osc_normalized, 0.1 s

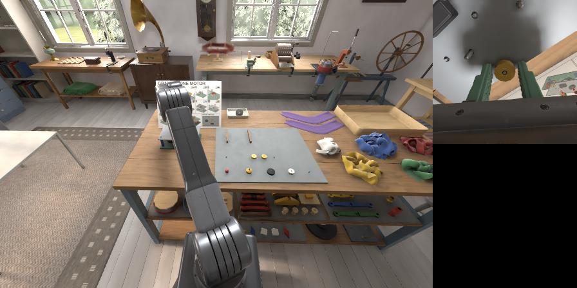R 751 252 89, 0 -1 -100, 52 86 -1, 35. Base. Head 3 41. Camera -83 5 679, 75 3 -66, 5 -100 0

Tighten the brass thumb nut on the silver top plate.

[0.001, 0.001, 0.002, 0.000, 0.000, 0.000, 1.00, 0.000, 0.000, 0.000, 0.000, 0.000]
